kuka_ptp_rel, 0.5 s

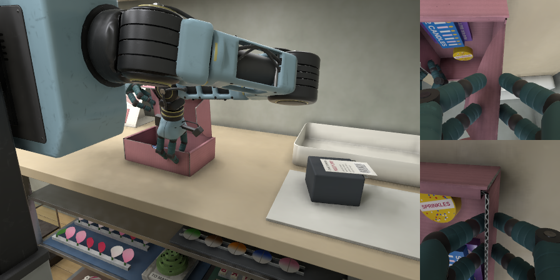R joints 76 43 -96 128 -120 74 89, 372 -63 905, 20 17 -97, -98 0 -20, 0, tips 19 -4 129, 19 9 130, -19 7 130, -19 -6 131. L joints 94 55 -103 98 -47 48 22, 509 101 1018, 7 -74 -66, 100 3 8, 11, tips 18 16 130, 19 -11 129, -19 -17 130, -19 15 130. Torso joints 725. Base. Camera -280 -494 1223, 85 40 -33, 43 -90 1

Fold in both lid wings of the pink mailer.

R: SET_index({index_x 0.0, index_y -1.2, index_z -0.6})
R: SET_middle({middle_x 0.0, middle_y 0.1, middle_z 1.0})
R: SET_ring({ring_x 0.0, ring_y 0.6, ring_z -1.4})
L: PTP_REL {A1 -0.09, A2 -0.72, A3 0.06, A4 -0.37, A5 -0.10, A6 -0.26, A7 0.31}
L: GRIP(7.8)
L: SET_index({index_x 0.0, index_y -1.0, index_z 0.8})
L: SET_middle({middle_x 0.0, middle_y -1.9, middle_z 1.2})
L: SET_ring({ring_x 0.0, ring_y 1.1, ring_z 0.7})
